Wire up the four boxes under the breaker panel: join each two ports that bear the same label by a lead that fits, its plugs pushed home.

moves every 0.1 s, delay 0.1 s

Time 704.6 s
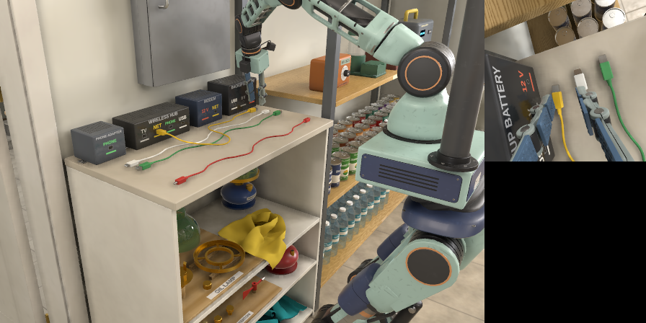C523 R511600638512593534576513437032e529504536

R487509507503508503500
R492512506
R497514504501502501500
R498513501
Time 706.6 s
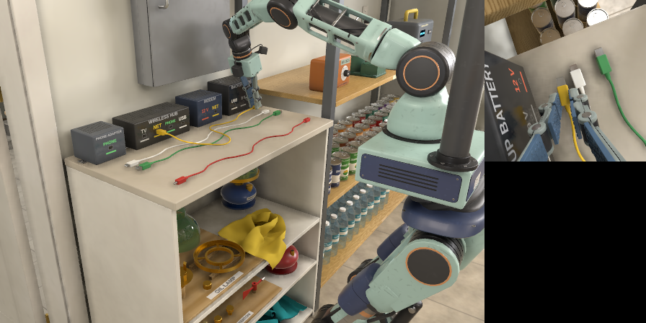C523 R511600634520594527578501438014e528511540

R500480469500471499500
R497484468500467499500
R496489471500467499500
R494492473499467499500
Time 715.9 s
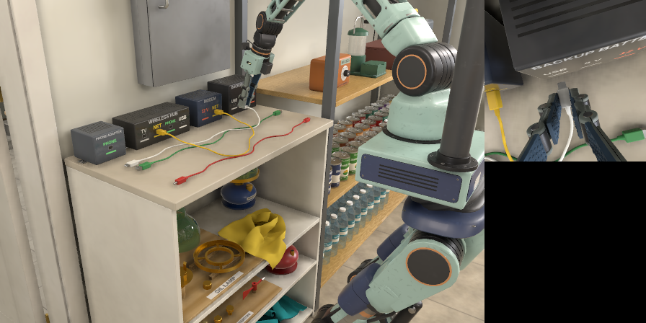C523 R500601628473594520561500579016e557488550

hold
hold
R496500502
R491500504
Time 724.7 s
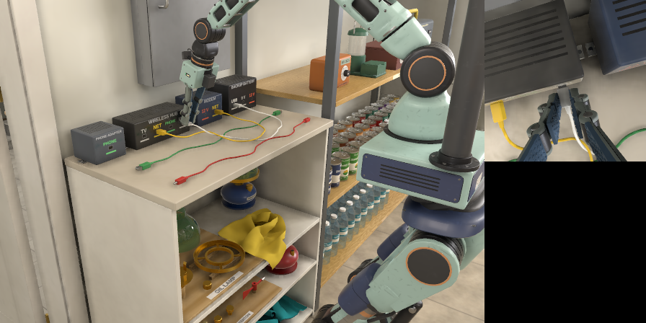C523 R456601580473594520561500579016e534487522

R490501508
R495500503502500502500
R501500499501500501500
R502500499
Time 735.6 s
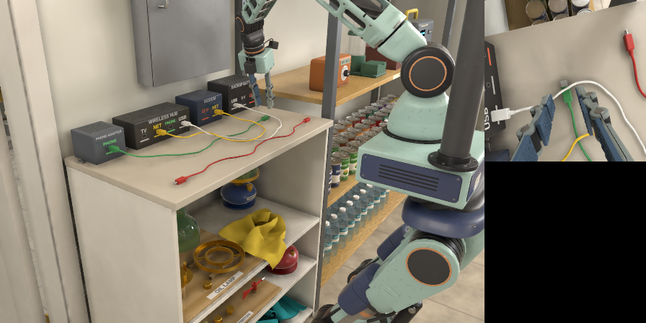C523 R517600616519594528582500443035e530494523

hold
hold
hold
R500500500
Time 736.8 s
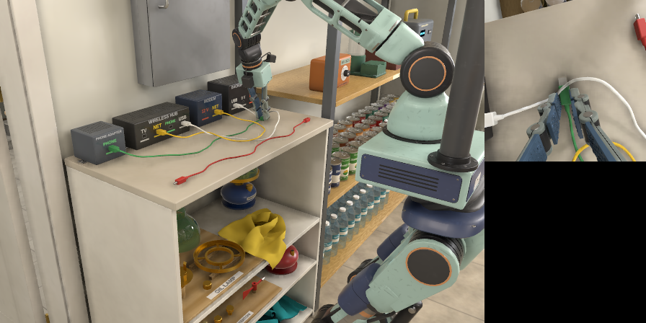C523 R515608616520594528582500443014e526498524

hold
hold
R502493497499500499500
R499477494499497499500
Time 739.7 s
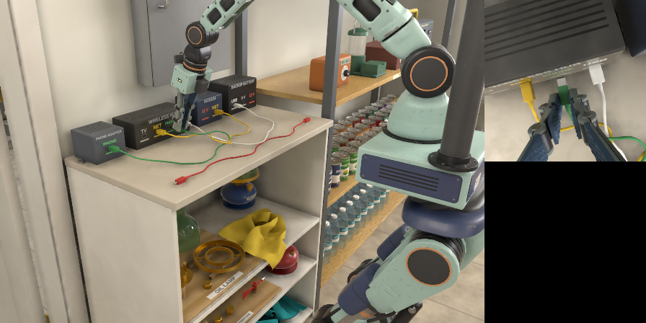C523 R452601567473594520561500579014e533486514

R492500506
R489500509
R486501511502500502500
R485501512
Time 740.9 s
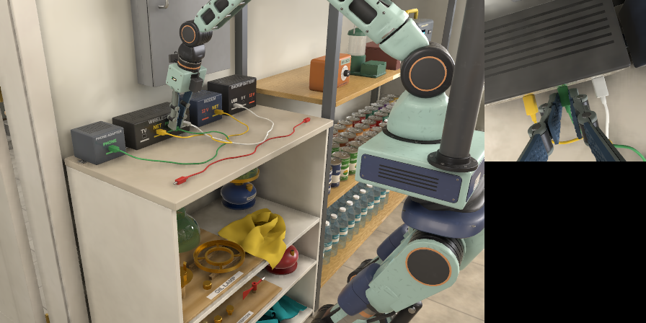C523 R449601569474594520561500579013e531488516

R502500498
R505500496
R509500494
R511500492
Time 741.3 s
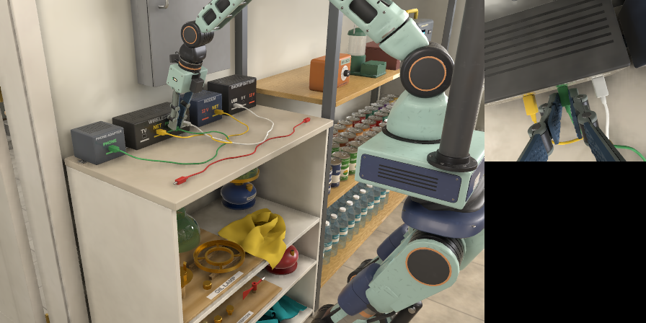C523 R449601569471593521561500579014e532487515

R511500491
R510500492
R506500495
R500500500
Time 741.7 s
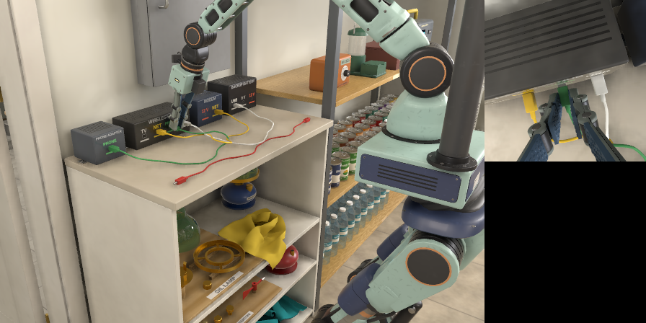C523 R450601568471593522561500579013e532486515

R495501504499500499500
R491501507
R486502510502500502500
R483502513503500504500
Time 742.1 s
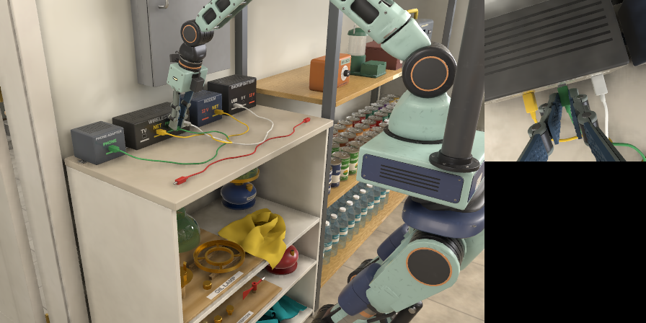C523 R449601569474594520561500579014e531489516

R485502511
hold
hold
R487502510
R493502506502500503500
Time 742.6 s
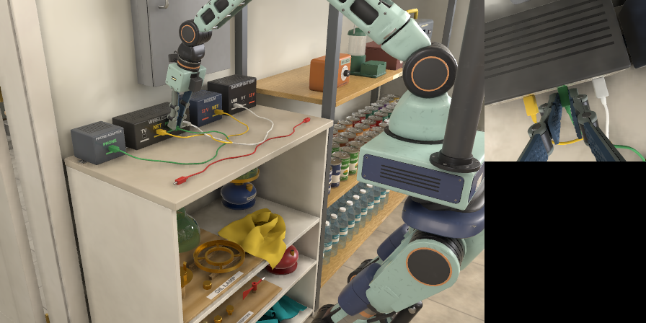C523 R449601569474594520561500579013e530489517

R499501501501500502500
R500501500501500501500
hold
hold
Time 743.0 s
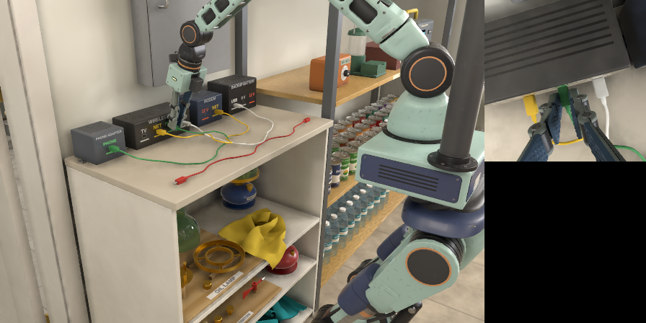C523 R449601569473594521561500579013e531488516

R500501501500501500521
hold
R500501500500500500500
hold
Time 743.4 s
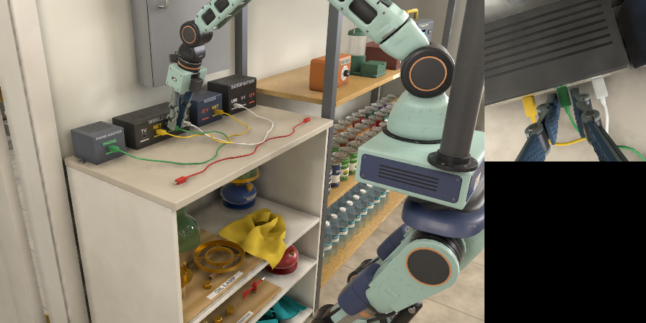C523 R449601570473594521562500579031e531488516

R501497499
R507485495
R516474493500502500500
R533474502500510500500
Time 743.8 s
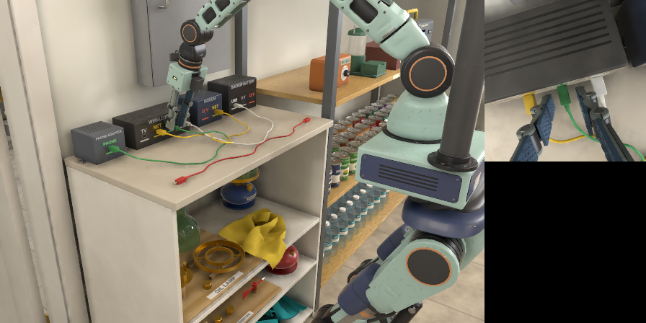C523 R452595568473594521562500578035e535483514

R548482514500519500500
R555490522500524500500
R557494525499526500500e512487487
R557497526499527499500e509491489
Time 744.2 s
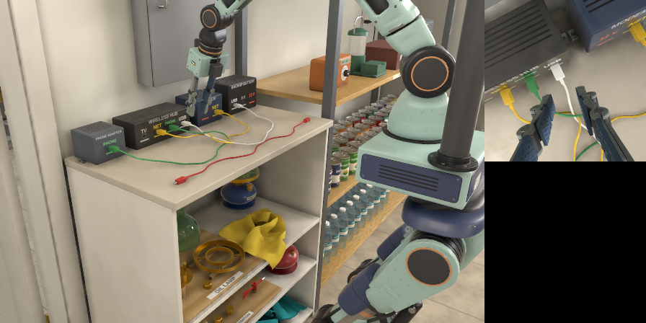C523 R471590574479594528581501559035e543475508

R558498527500527499500
R558499527500527499500
R557500526500527499500
R557501526500527499500
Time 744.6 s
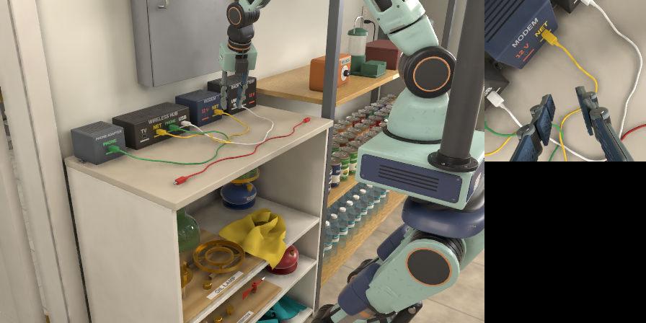C523 R496589586491594533598501522035e547472506

R557502526500527499500
R558503526500527499500
R557504526500526499500
R557504526500526499500
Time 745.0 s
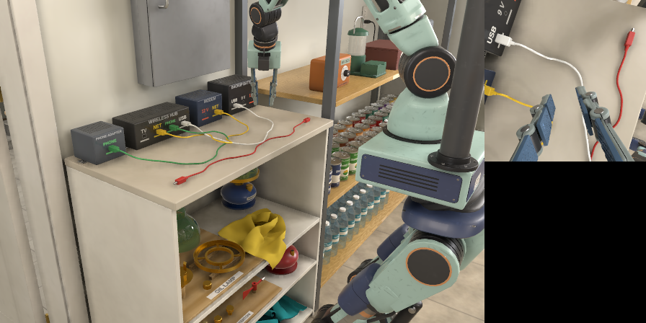C523 R524590599507594533597501477035e547473510

R557506525500526499500
R554508524500525500500
R549512522500523500500
R533518516500515499500
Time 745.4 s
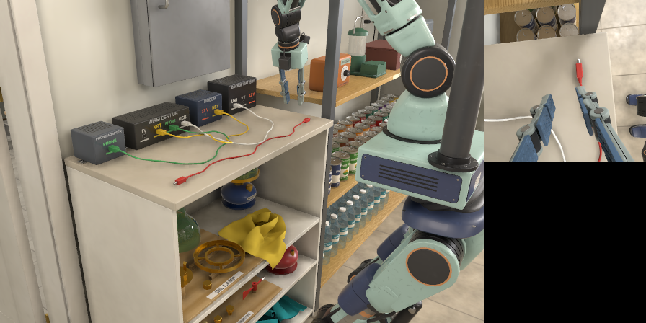C523 R545593608518594528584500446035e545477519

R515523507501507499500
R504516502
hold
R500500500500500500500
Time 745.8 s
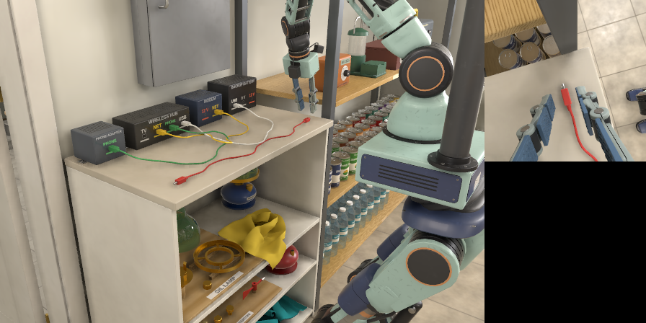C523 R552600611521594527578500438035e542481523

hold
R499501500500500500489
R498510500500501500500
R497519499499502500500
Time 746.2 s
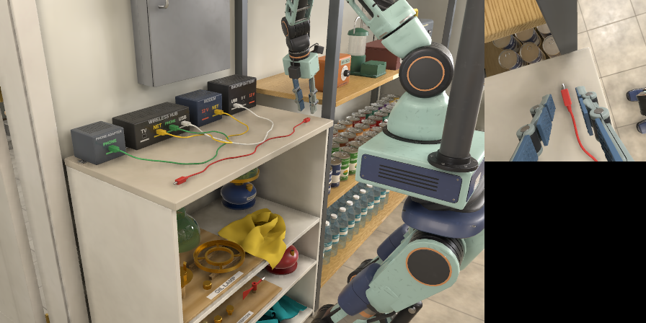C523 R551601611521594526578500437023e541482523

R498521499
R499516500500501500476
R500509500
hold
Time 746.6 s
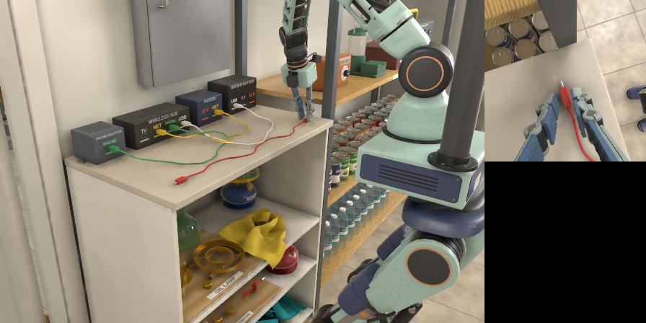C523 R551608611522594525576499436011e538485526

hold
hold
hold
R500497500
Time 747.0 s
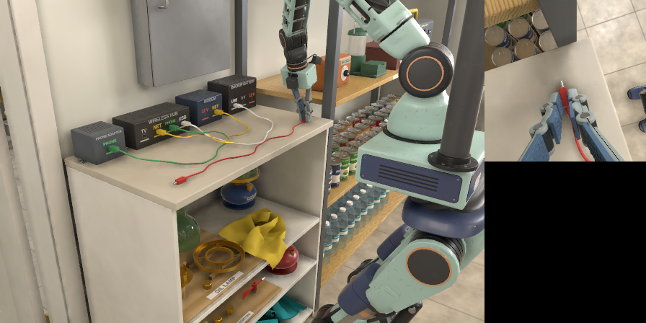C523 R551608611522594525577499436010e538485526

R499482502500497500500
R497467505500491500500
R491467512500480500500
R486477519500470500500
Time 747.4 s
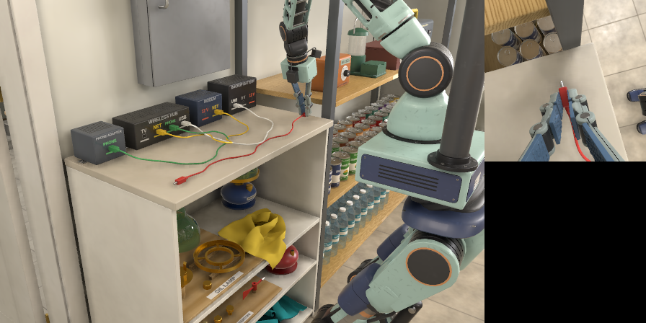C523 R549598613518594529586500448010e544479524

R483483523500465500500
R482485523501464500500
R481490523501464500500
R479494525500463501500
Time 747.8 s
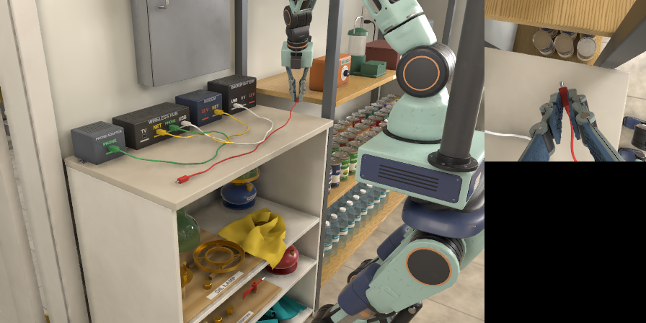C523 R542592622504594534600499492010e557474530

R477500527500463501500
R475504528500463501500
R473510528500463501500
R473513529500464501500
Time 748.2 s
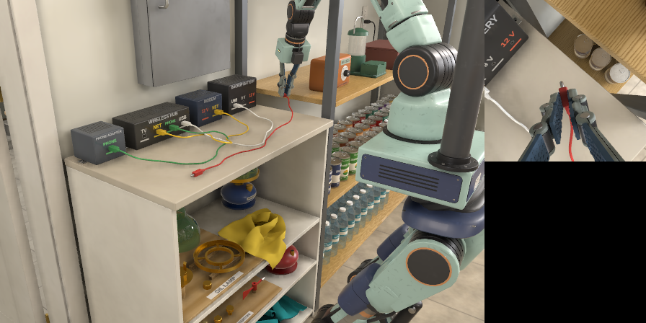C523 R531593633485594530589500545010e567479545

R473515528500469501500
R474515525501476501500
R476514520501485501500
R480512516
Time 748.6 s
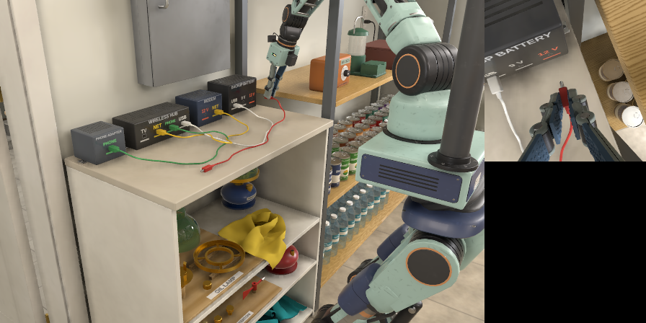C523 R520598645474594521564500577010e569492560

R487508509500498500500
hold
hold
hold
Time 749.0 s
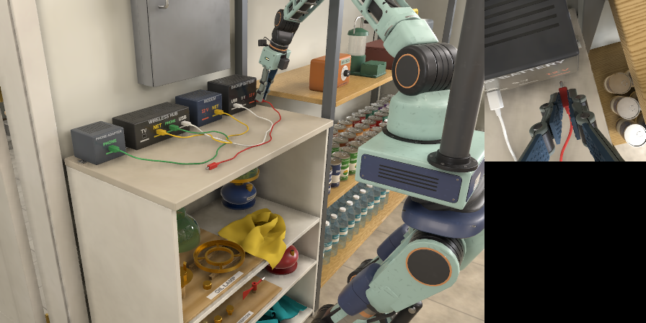C523 R516601648473594520561500579010e567496562

R497500503
R493499505
R491500506
R491500506
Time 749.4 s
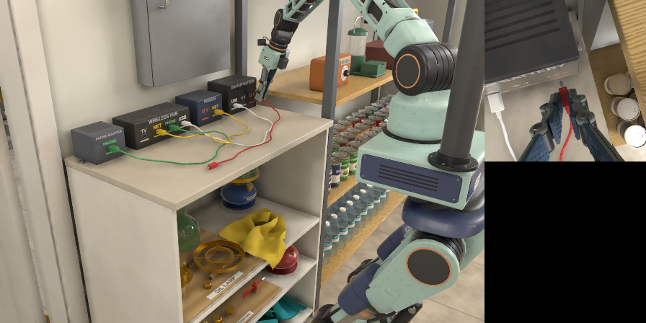C523 R514601649473594520561501579010e566498563

R491500507501500501500
R490500508502500502500
R488500509
R487500511503501503500
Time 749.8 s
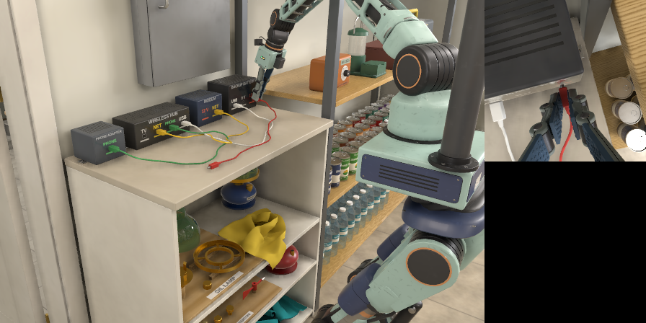C523 R511601651473594520561501579010e564501564

R488500509
R489500509
R495500504502500501500
R501499500501500500500
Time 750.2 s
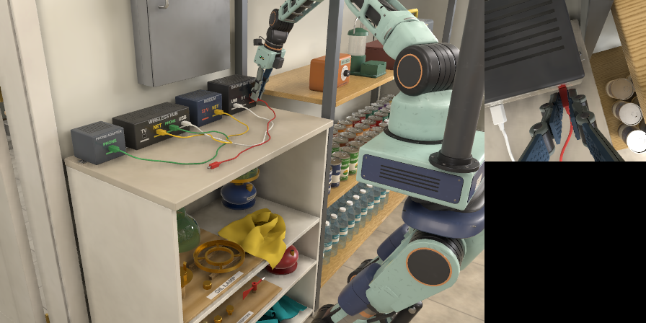C523 R511601651473594520561501579010e564501564

R502499499
hold
R501499499
hold
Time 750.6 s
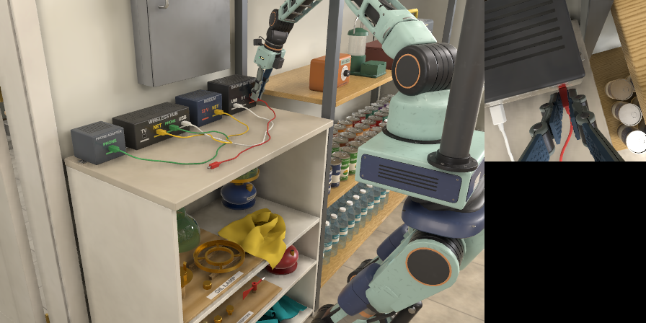C523 R511601651473594521561500579010e565500564

R501499499500500500524
hold
hold
hold
hold
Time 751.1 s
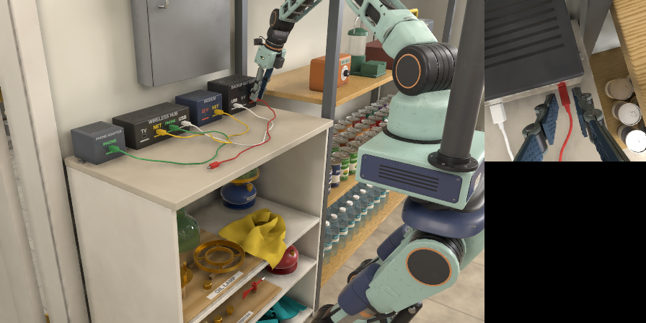C523 R512601651473594521561500579035e565500563

hold
R501498499
R506484493
R510471483500498500500
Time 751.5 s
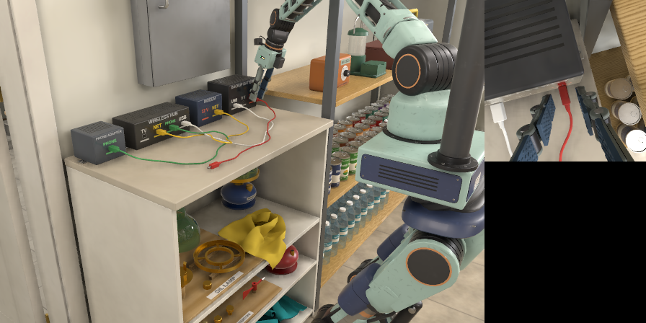C523 R513599650473594521561500579035e566497562

R503472463500490500500
R492484445500483500500
R485493436499480500500
R483495434499479499500
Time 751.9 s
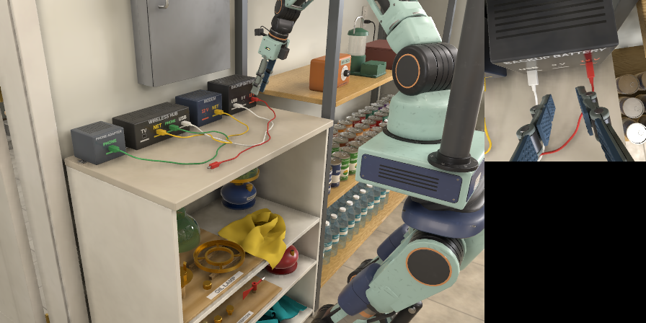C523 R510590625468594514540500592035e572482551

R481497435499478499500
R480498434499478500500
R481499434499478500500
R482499433499478500500
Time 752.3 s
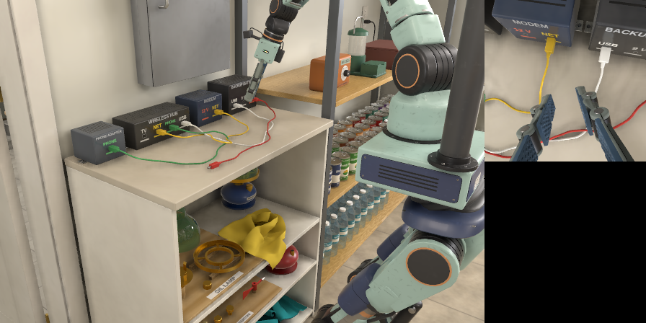C523 R502589597466594503508499600035e574473542

R481500434499478500500
R481500435499478500500
R481501434499478500500e495492484
R482502435499478500500
